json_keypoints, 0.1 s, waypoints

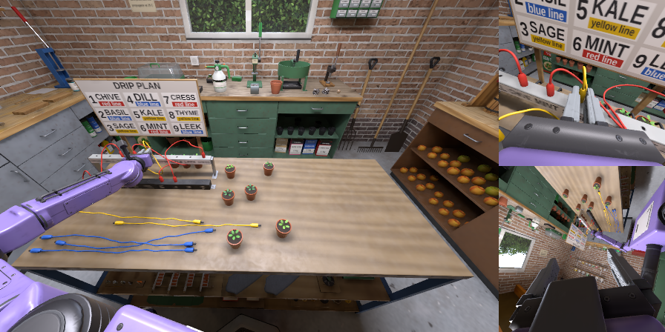R 310 -367 561, 37 78 -51, -89 14 -44, 94. L 593 631 150, 86 45 -26, 46 -89 1, 13. Base. Head 15 42. Camera 131 22 610, 72 19 -67, 26 -97 0
{"right": {"points": [265.4, -460.3, 621.5, 360.8, -375.0, 585.7, 259.5, -358.8, 536.0]}, "left": {"points": [490.0, 576.9, 181.0, 600.5, 615.9, 150.1, 585.0, 645.3, 149.8]}, "base": [0.0, 0.0, 0.000], "head": [0.263, 0.734]}

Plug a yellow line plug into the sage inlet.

{"right": {"points": [265.5, -460.0, 621.6, 360.9, -374.7, 585.7, 259.5, -358.6, 535.9]}, "left": {"points": [488.8, 576.7, 176.5, 596.4, 621.4, 145.7, 587.1, 639.1, 145.6]}, "base": [0.0, 0.0, 0.001], "head": [0.258, 0.733]}
